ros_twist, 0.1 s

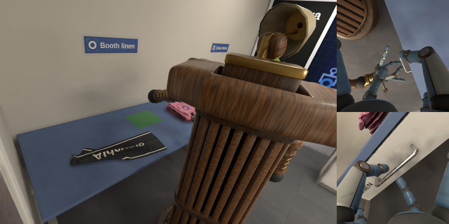R 621 129 713, 38 91 -17, -7 -15 -99, 33, tips 0 -26 179, 146 0 157, 0 26 179, -146 0 158. L 470 221 939, 0 0 -100, 1 100 0, 46, tips 0 33 179, 146 0 157, 0 -33 178, -146 0 157. Base. Camera -805 69 1703, 83 30 -47, 40 -90 14

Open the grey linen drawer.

right_twist: {linear: {x: 0.030, y: 0.072, z: -0.014}, angular: {x: 0.00, y: 0.00, z: 0.00}}
right_gripper: {position: 0.033}
right_thumb: {thumb_x: 0.000, thumb_y: 0.000, thumb_z: 0.000}
right_index: {index_x: 0.000, index_y: 0.000, index_z: 0.000}
right_middle: {middle_x: 0.000, middle_y: 0.000, middle_z: 0.000}
right_ring: {ring_x: 0.000, ring_y: 0.000, ring_z: 0.000}
left_twist: {linear: {x: 0.000, y: 0.000, z: 0.000}, angular: {x: 0.00, y: 0.00, z: 0.00}}
left_gripper: {position: 0.046}
left_thumb: {thumb_x: 0.000, thumb_y: 0.000, thumb_z: 0.000}
left_index: {index_x: 0.000, index_y: 0.000, index_z: 0.000}
left_middle: {middle_x: 0.000, middle_y: 0.000, middle_z: 0.000}
left_ring: {ring_x: 0.000, ring_y: 0.000, ring_z: 0.000}
cmd_vel: {linear: {x: 0.000, y: 0.000}, angular: {z: 0.00}}
